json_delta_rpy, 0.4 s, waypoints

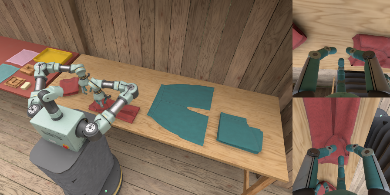R 378 -45 92, 5 0 -100, -90 43 -4, 29, tips 0 -23 147, 20 11 147, -20 11 147. L 463 155 89, -3 0 -100, 58 -82 -2, 30, tips 0 23 147, 20 -11 146, -20 -11 147. Base. Camera -393 -761 1226, 62 26 -74, 36 -93 -3

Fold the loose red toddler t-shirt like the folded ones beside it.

{"right": {"position": {"x": -15.1, "y": 58.7, "z": -6.6}, "rotation": {"roll": 1.2, "pitch": -0.9, "yaw": -15.3}, "thumb": {"thumb_x": 0.0, "thumb_y": -0.2, "thumb_z": 0.1}, "index": {"index_x": 0.4, "index_y": 0.1, "index_z": 0.1}, "middle": {"middle_x": 0.1, "middle_y": 0.6, "middle_z": 0.3}}, "left": {"position": {"x": 24.4, "y": -19.6, "z": -5.5}, "rotation": {"roll": -1.9, "pitch": 1.3, "yaw": -29.1}, "thumb": {"thumb_x": 0.0, "thumb_y": -0.8, "thumb_z": 0.0}, "index": {"index_x": -0.5, "index_y": -0.1, "index_z": 0.1}, "middle": {"middle_x": -0.1, "middle_y": 0.0, "middle_z": 0.0}}}
